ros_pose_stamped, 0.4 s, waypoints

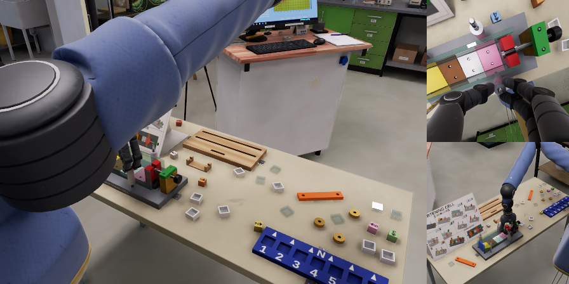R 565 -6 118, -4 -4 -100, -62 -78 6, 9, tips 0 -17 176, 15 17 178, -15 14 177. Base. Camera -160 -498 727, 81 24 -53, 29 -96 2
pose: {position: {x: 0.5652, y: -0.0061, z: 0.1175}, orientation: {x: 0.944, y: -0.327, z: -0.013, w: 0.027}}
gripper: {position: 0.0094}
thumb: {thumb_x: 0.0000, thumb_y: -0.0166, thumb_z: 0.1757}
index: {index_x: 0.0152, index_y: 0.0167, index_z: 0.1776}
middle: {middle_x: -0.0152, middle_y: 0.0139, middle_z: 0.1772}
base: {forward: 0.0000, left: 0.0000, turn_left: 0.000}

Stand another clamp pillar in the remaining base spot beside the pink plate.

pose: {position: {x: 0.5643, y: -0.0060, z: 0.1032}, orientation: {x: 0.945, y: -0.327, z: -0.012, w: 0.025}}
gripper: {position: 0.0000}
thumb: {thumb_x: 0.0000, thumb_y: -0.0078, thumb_z: 0.1720}
index: {index_x: 0.0152, index_y: 0.0091, index_z: 0.1747}
middle: {middle_x: -0.0152, middle_y: 0.0073, middle_z: 0.1745}
